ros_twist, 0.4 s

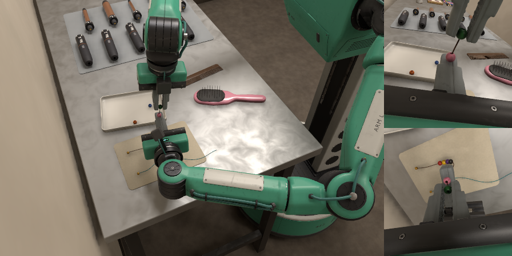R 624 133 170, 12 -4 -99, -99 10 -13, 11. L 630 126 114, -9 -99 -6, -100 9 0, 0. Base. Camera 716 741 789, -18 -62 -76, -95 31 -3

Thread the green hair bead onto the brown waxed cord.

right_twist: {linear: {x: 0.010, y: 0.000, z: -0.042}, angular: {x: 0.00, y: 0.00, z: 0.00}}
right_gripper: {position: 0.008}
left_twist: {linear: {x: 0.000, y: 0.000, z: 0.000}, angular: {x: 0.00, y: 0.00, z: 0.00}}
left_gripper: {position: 0.000}
cmd_vel: {linear: {x: 0.000, y: 0.000}, angular: {z: 0.000}}
